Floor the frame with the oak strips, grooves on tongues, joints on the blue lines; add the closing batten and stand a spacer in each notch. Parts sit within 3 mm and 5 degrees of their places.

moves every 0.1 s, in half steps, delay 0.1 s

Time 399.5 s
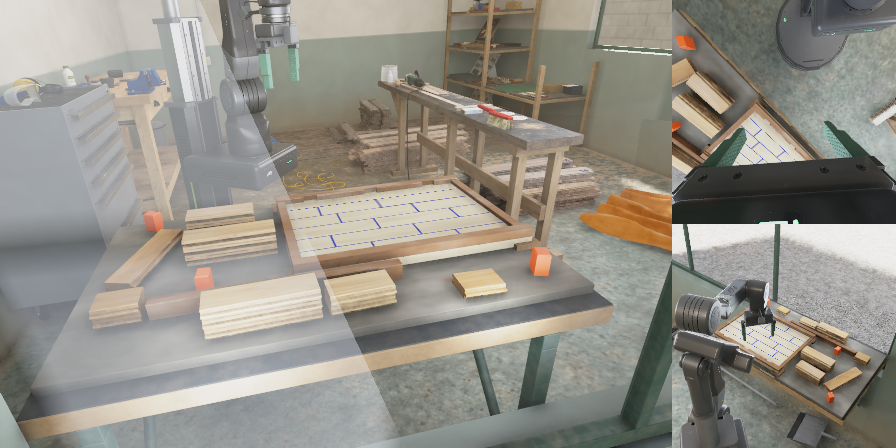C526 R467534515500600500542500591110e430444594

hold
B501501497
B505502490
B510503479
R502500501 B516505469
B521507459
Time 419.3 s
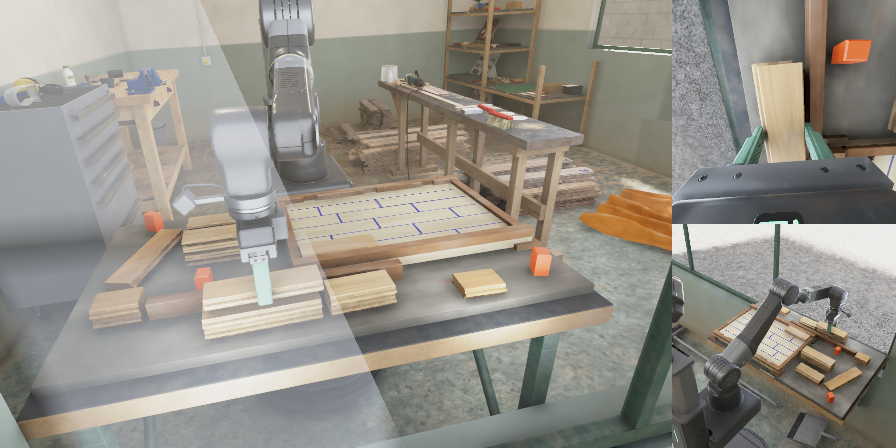C526 R469590387500600500477500597055e478497473

R581484565
R583494566
R580498567
R580498567501502498500
R580498567
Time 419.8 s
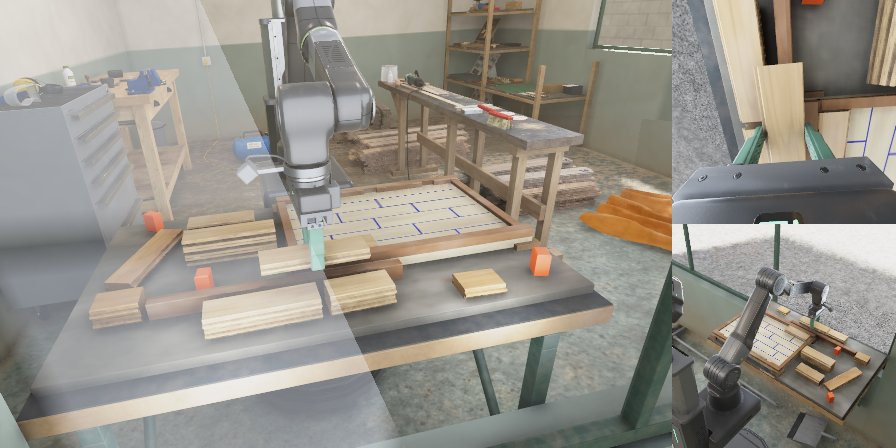C526 R489587403500600500477500597055e488484485

R580498567
R581496565
R580498567
R580498567500502500500
R580498567
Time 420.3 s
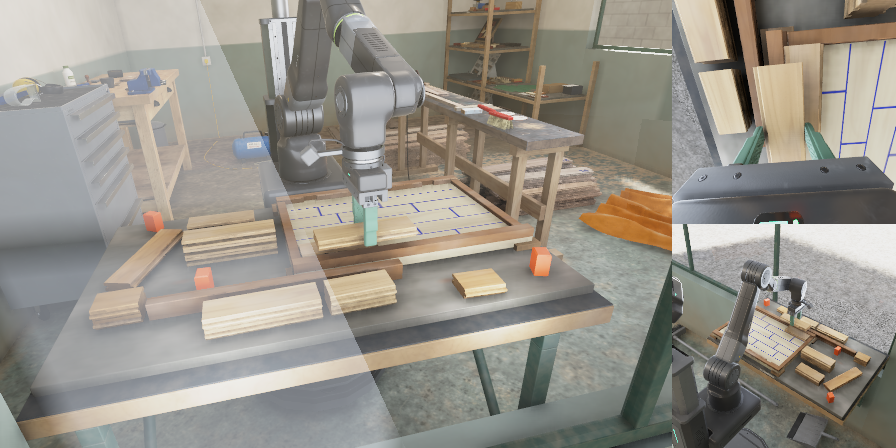C526 R511587420500600500478500598055e497477497

R580502567
R577508565
R563512553
R546512540
R525506521
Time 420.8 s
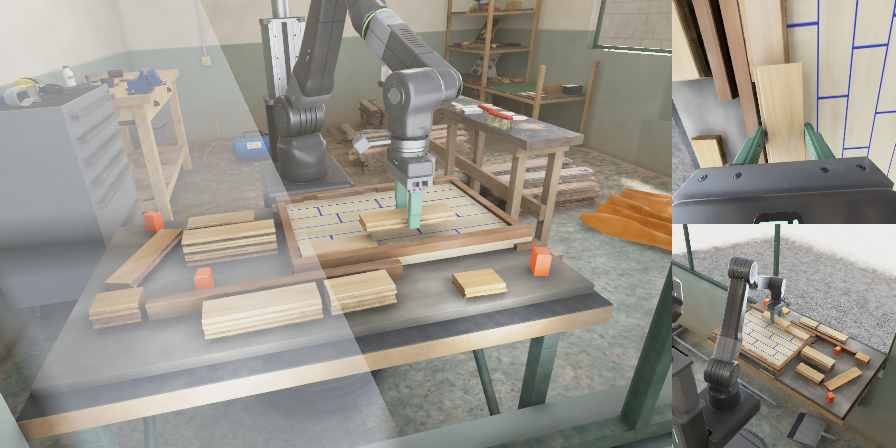C526 R531588437500600500479500598055e506474506

hold
hold
R497498501
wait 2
R496498502
hold
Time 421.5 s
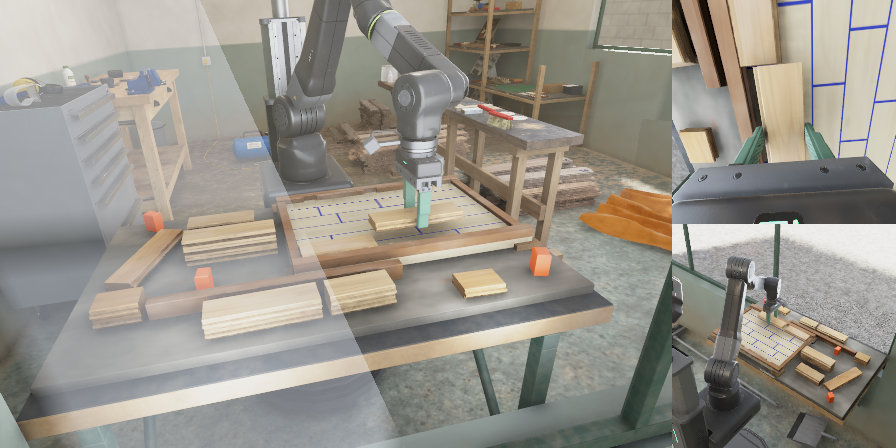C526 R534590439500600500479500598055e508474507

hold
hold
R499480502500512500500
R499464502500528500500
R499466502500548500500
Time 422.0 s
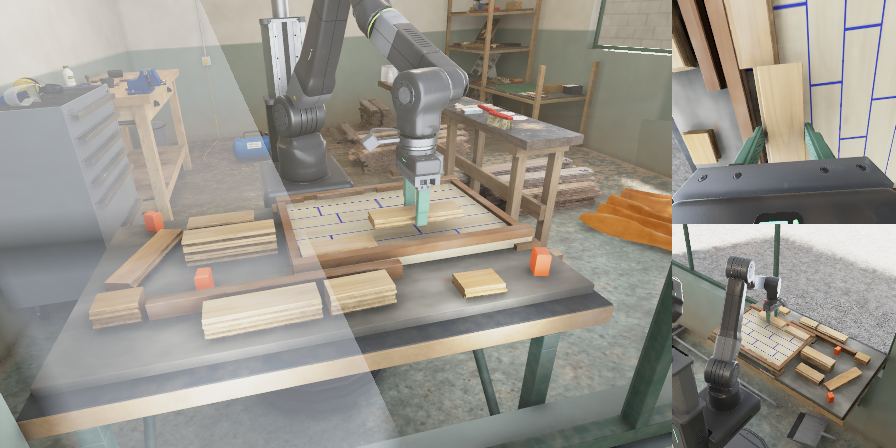C526 R534587439500600500485500599055e507473508

R497484501500566500500
R498494499500576500500
R500496500500578500500
R499498502500578500500
R499498502500578500500
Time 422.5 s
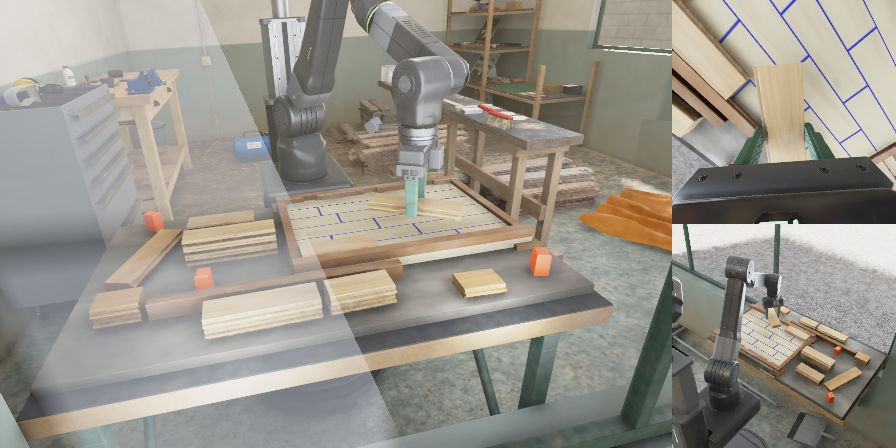C526 R534584439500600500546500589055e506472509

R499498502500578500500
R499498502500578500500
R499498502498578499500
R499498502498578499500
R499498502500578500500
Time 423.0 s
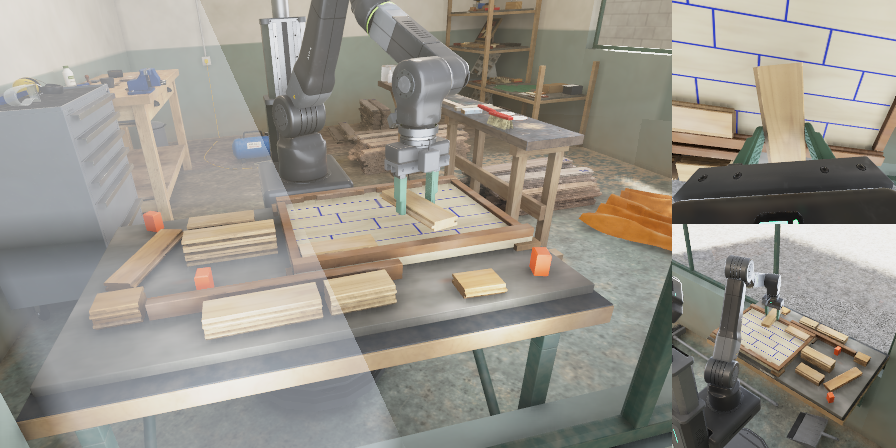C526 R534584439500600500593500536055e506472509

R499498502500578500500
R497498501500578500500
R497498501500578500500
R500498500500578500500
R499498502500578500500
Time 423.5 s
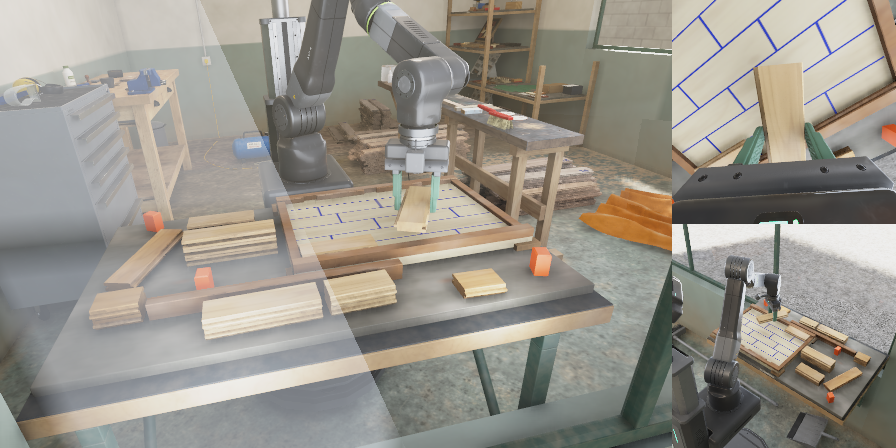C526 R534584439500600500594500466055e506472509

R499498502498578499500
R499498502498578499500
R499502502500578500500
R499510502500576500500
R499522502500564500500
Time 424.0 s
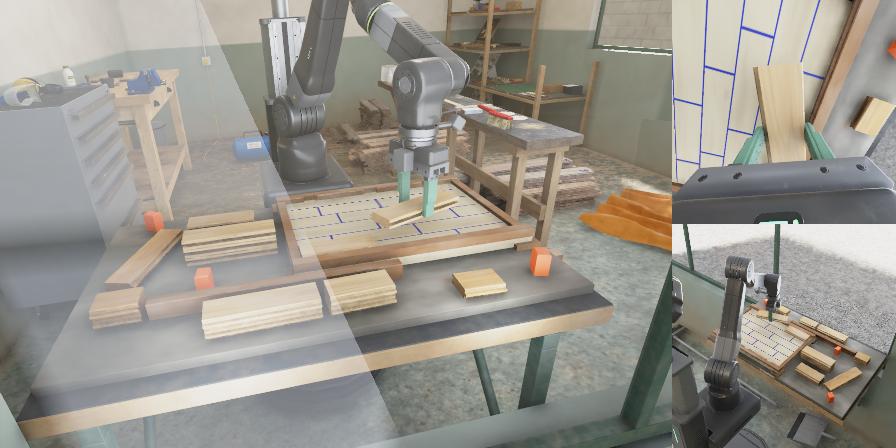C526 R534585439500600500548500412055e506472509

R499530502500546500500
R497522501500526500500
hold
hold
hold
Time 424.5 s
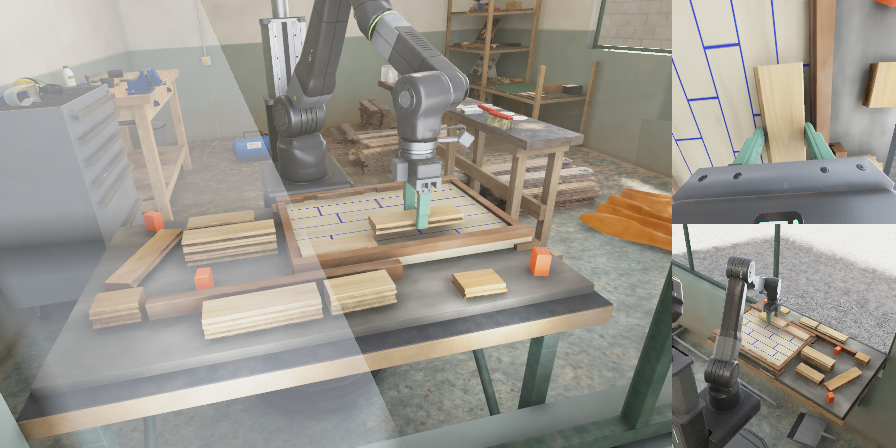C526 R534590439500600500521500402055e508474507

R501510503
R501522503
R499528502
R494524501499500497500
R494516501
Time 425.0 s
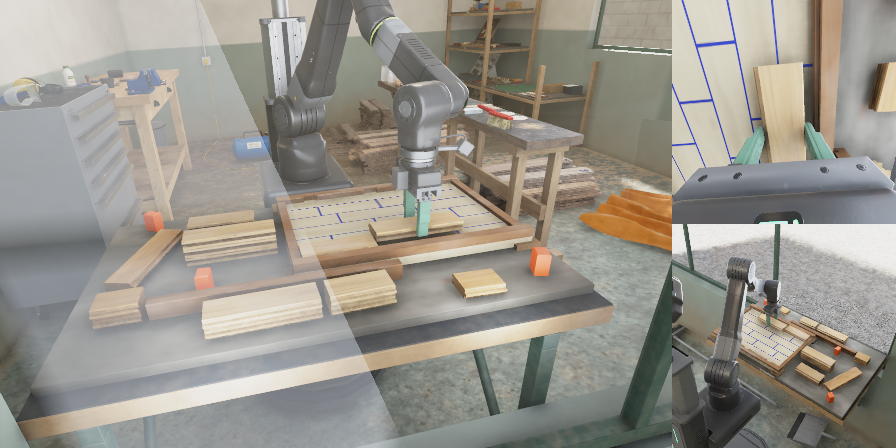C526 R534595439500600500521500402055e509475505

R497510501500500500510
R499506502500500500504
hold
hold
hold
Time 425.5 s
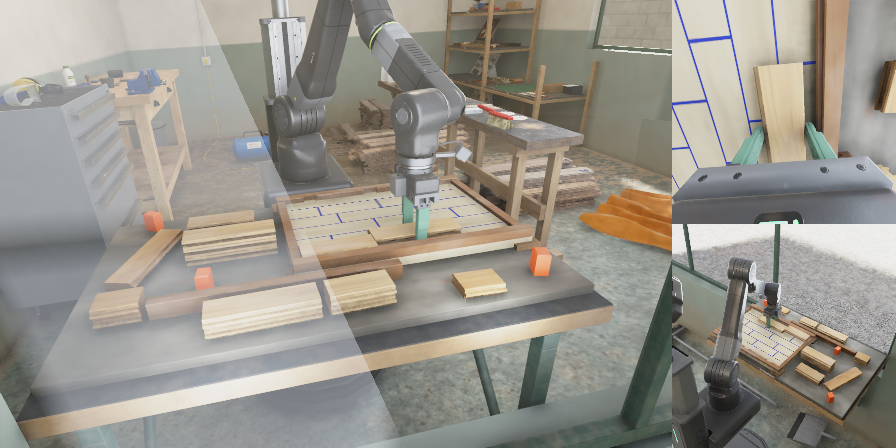C526 R534597439500600500521500402060e509477504

hold
R499496502497500501500
R499486502489500498500
R499476502482500495500
R498478499481500497500
R500486493485500497500
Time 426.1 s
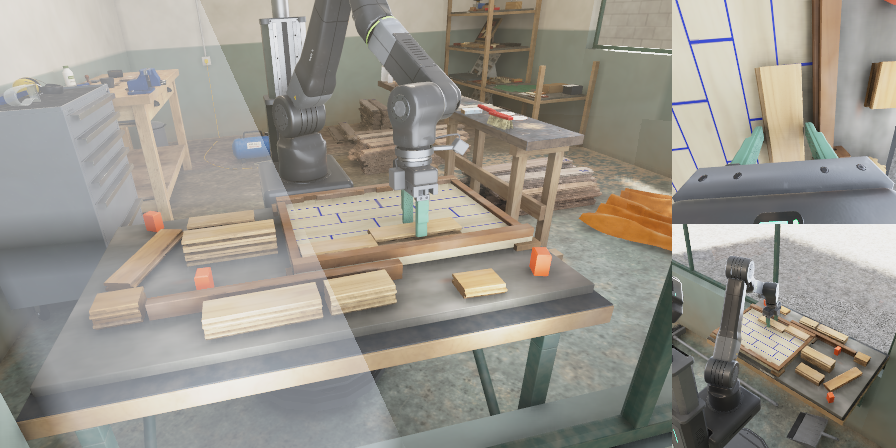C526 R534594439502600491521491403059e508474507

R505494474
R507500459
R507502464
R503500478
R501498491
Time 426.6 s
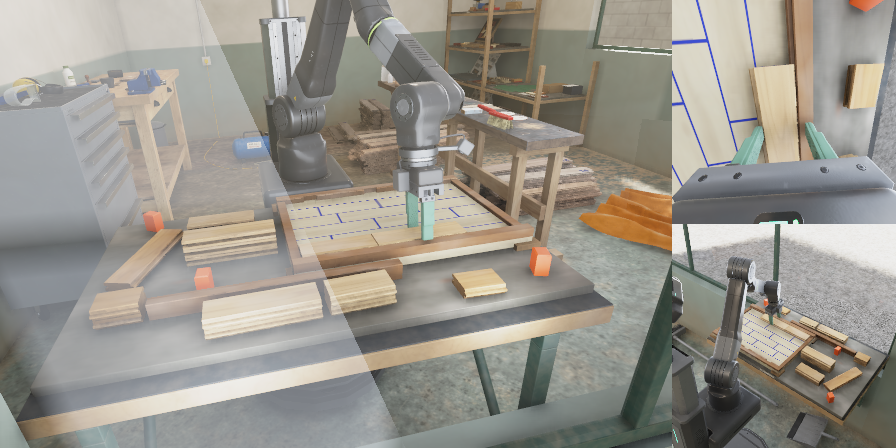C526 R535593432503599487521487403060e508475506

hold
hold
R498486503
R496474507
R490462501
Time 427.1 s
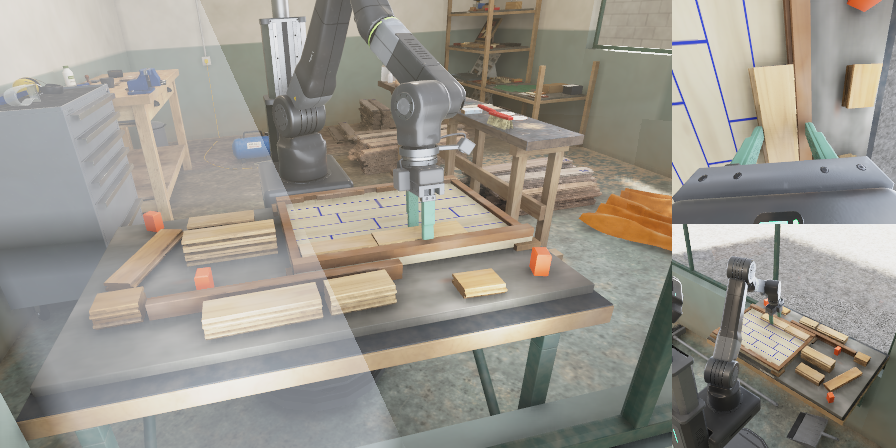C526 R535592432503599487521487403059e508475505

R481460485498500499503
R463466459500498500500
R446476436504498501500
R437488425508498503500
R435494424512498503500
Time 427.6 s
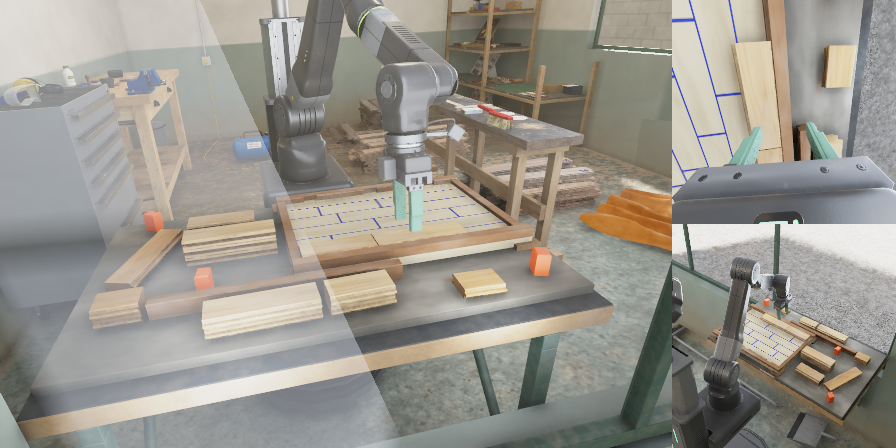C526 R527584422503599489522488403062e503474504

R434498426512498503500
R435500424512496503500
R437502425508496503500
R438506426506498502500
R447508439
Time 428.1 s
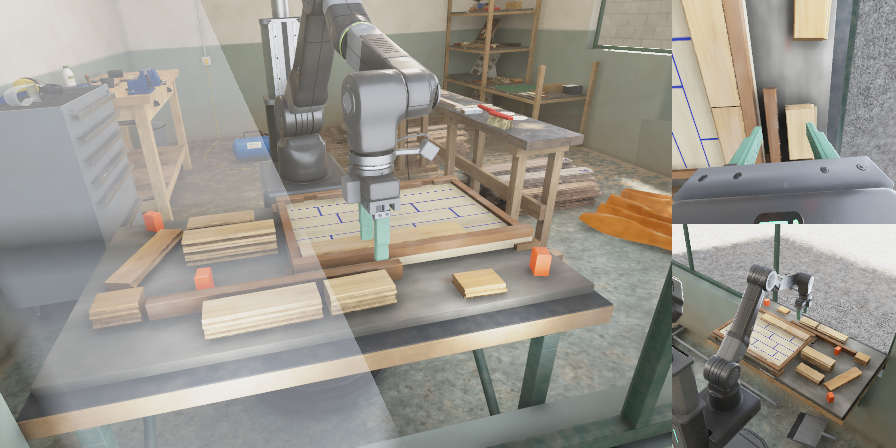C526 R510584401501600499525499403062e498486487

R460510455
R479504477
hold
hold
hold
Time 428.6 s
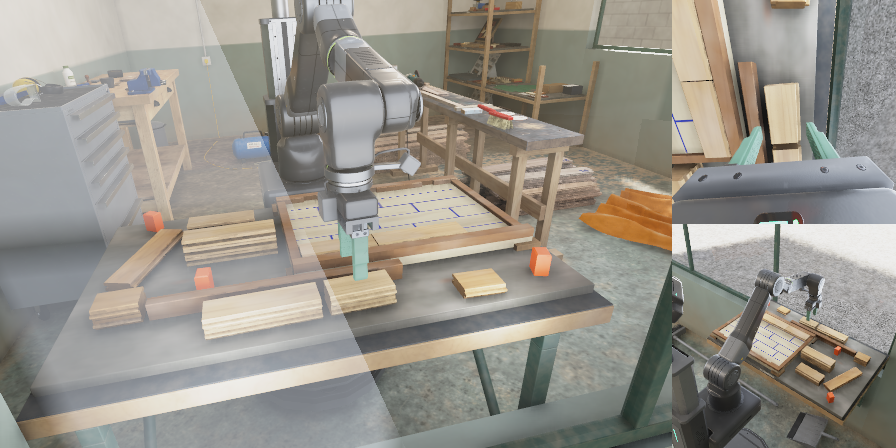C526 R502586393500600500525500403062e494493479

hold
hold
R502498501
hold
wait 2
R507518504
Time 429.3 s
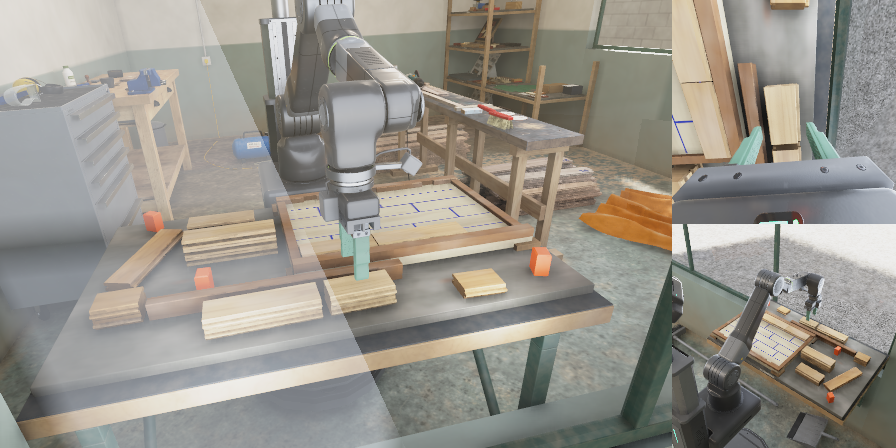C526 R503586393500600500525500403062e495493479

R511540505500502500500
R509552504
R504546501
R501532503
R499518502500500500460
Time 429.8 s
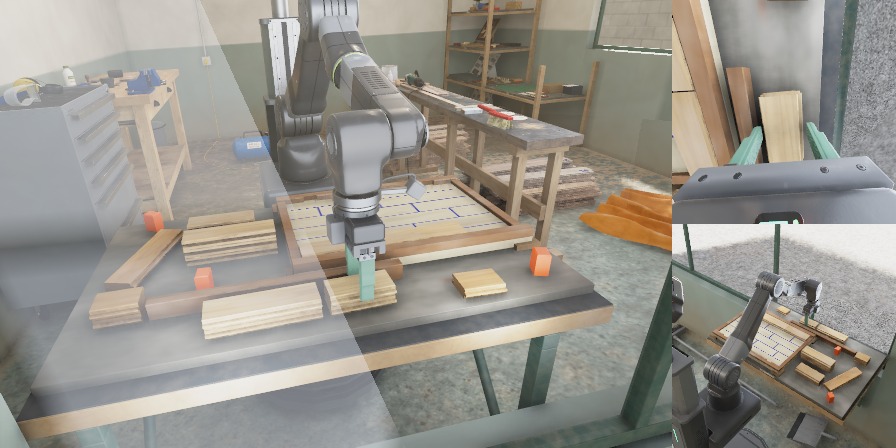C526 R505597393500600500524500403062e496497477

R499506502500500500460
R499500502500500500460
R499498502
R499498502500500500460
R499498502500500500490
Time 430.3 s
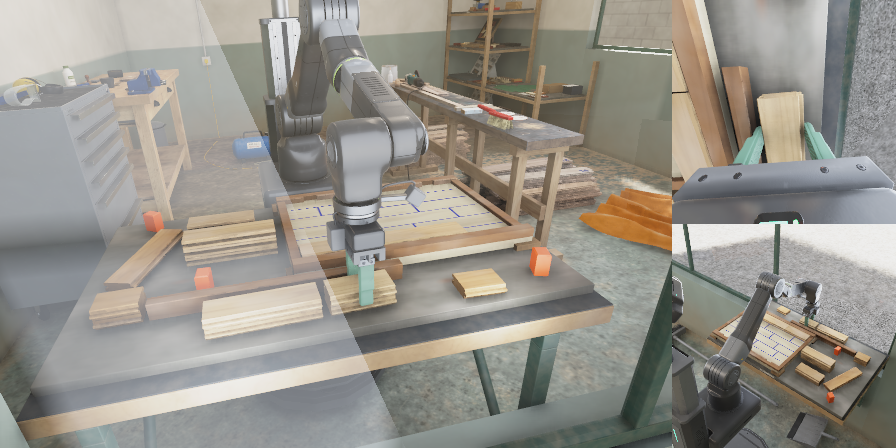C526 R505598393500600500524500403055e497498476

R499494502500500500490
R502470504500498500490
R509446508500492500500
R534442532498468499500
R559456553500442500500
R569472559500426500500
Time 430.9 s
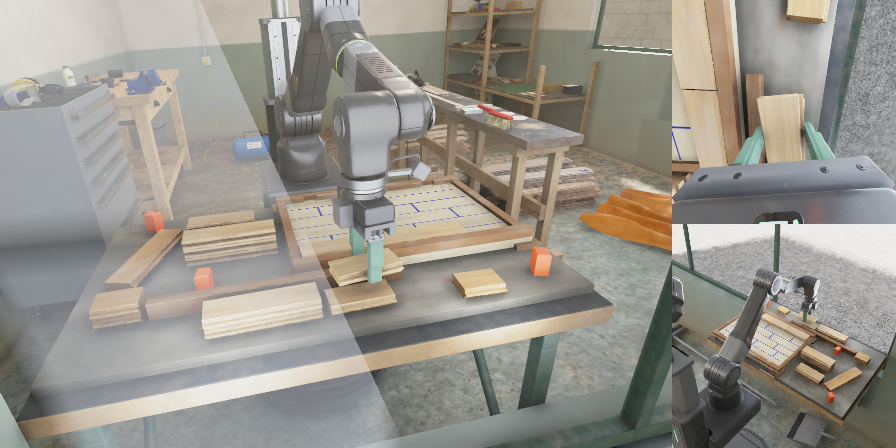C526 R509589397501600500539500408055e497493480

R563490553500420500500
R556498549500420500500
R553498547500420500500
R550498545500420500500
R548500543500420500500
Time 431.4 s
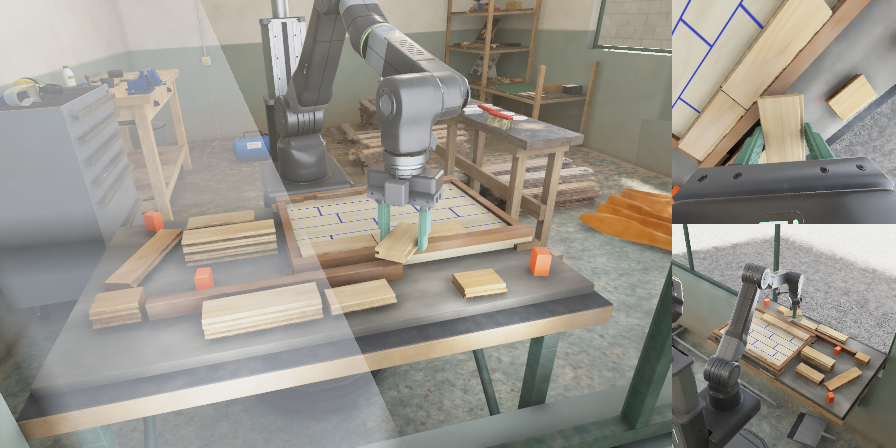C526 R526587411500600500591500458055e504486490

R546498540500420500500
R546496540500420500500
R545498541500420500500
R543498540500420500500
R543498540501420498500
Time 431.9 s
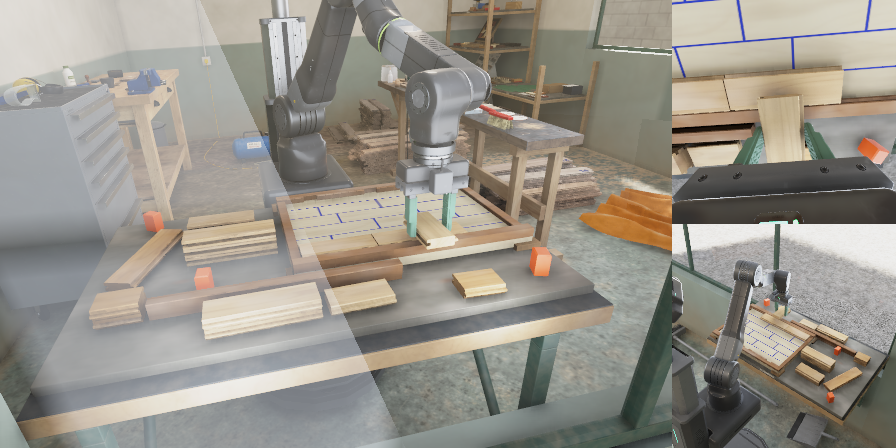C526 R538587421500600500595500530055e510482497

R546498540501418498500
R546498542500418500500
R548498543500420500500
R550498545500420500500
R553498547500420500500
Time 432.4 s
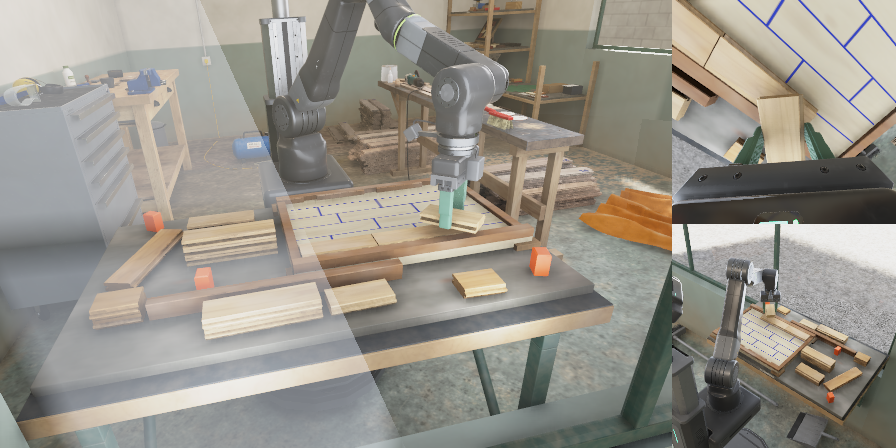C526 R551587432500600500550500587055e515480503

R559500553500420500500
R562504555500422500500
R555510551500436500500
R546514542501454498500
R527510525501476498500
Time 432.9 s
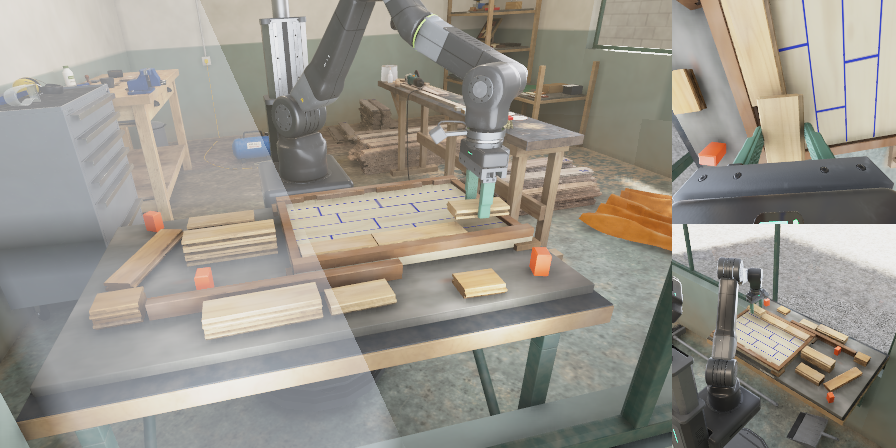C526 R566589445499600500486500599055e522480509

hold
hold
R497498501498500499500
hold
hold
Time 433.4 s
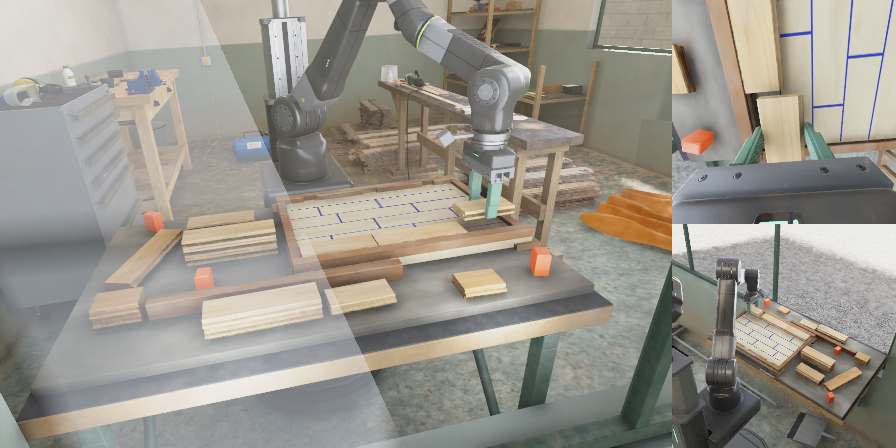C526 R569590447500600500479500598055e524480511

hold
hold
R494496501
hold
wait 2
R498512499
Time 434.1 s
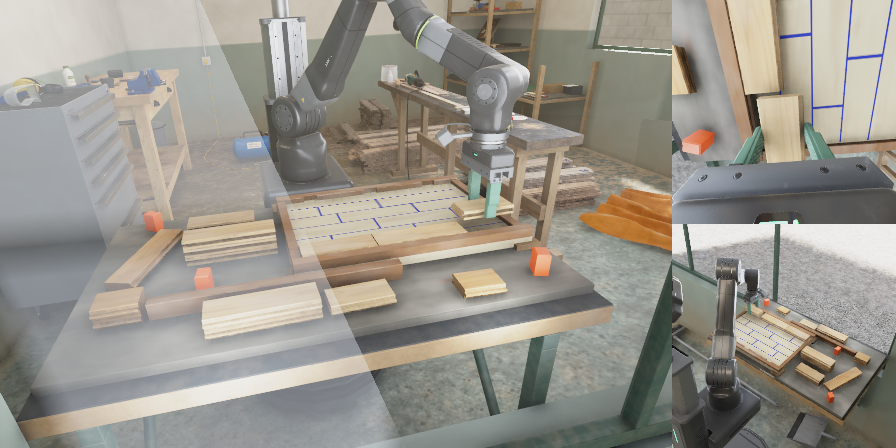C526 R568590447500600500479500598055e524480511

R498526499
R496532499
R494526501
R496516499
R497510501500498500510
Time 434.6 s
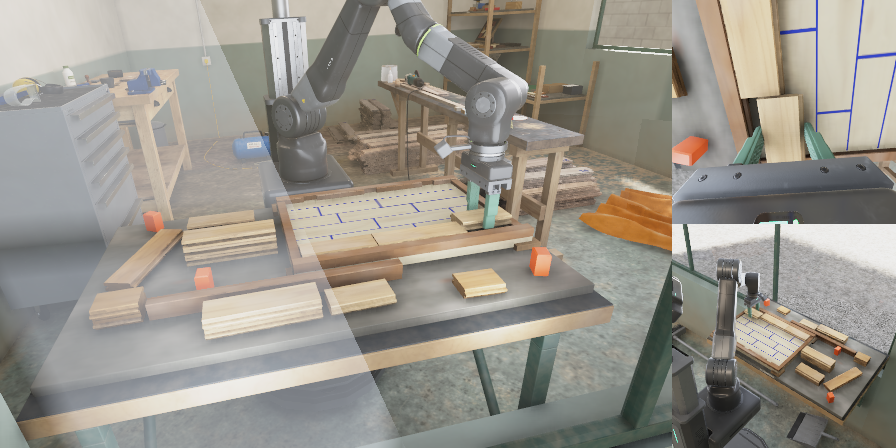C526 R568596446500600500479500598055e526483509

R497506501500498500505
R497502501500500500500
hold
hold
hold
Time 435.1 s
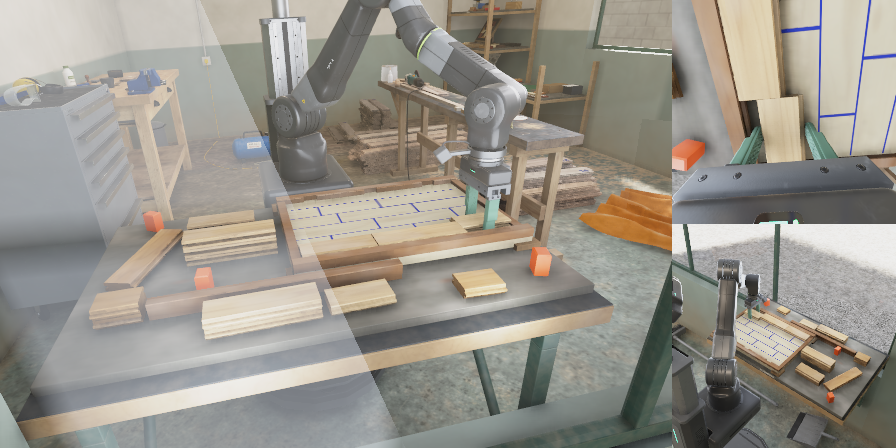C526 R568598446500600500479500598060e526484508

R498494503498500499500
R498484503489500498500
R499474502482500495500
R498474499482500495500
R498484492485500497500
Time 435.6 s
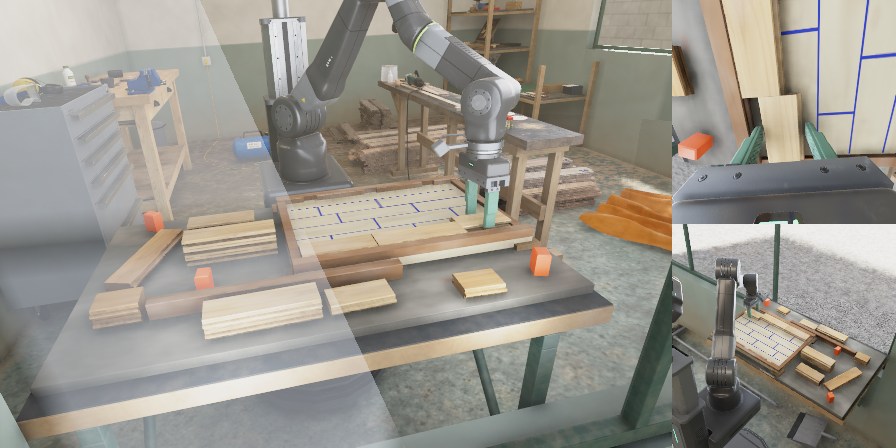C526 R568594446502600491479509597060e525480511

R505494474
R507500459
R505502463
R503500478
R501496491498500499500
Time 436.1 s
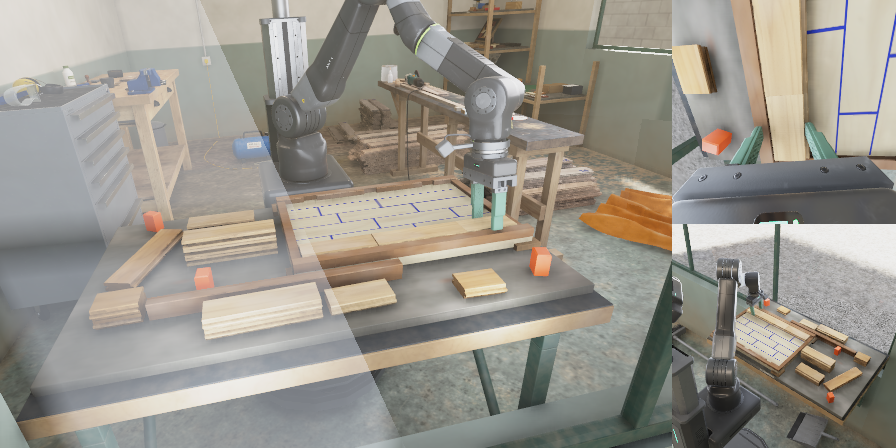C526 R569594439503599487479513597061e525482509

hold
hold
hold
R498486503
R496474509
R486460507
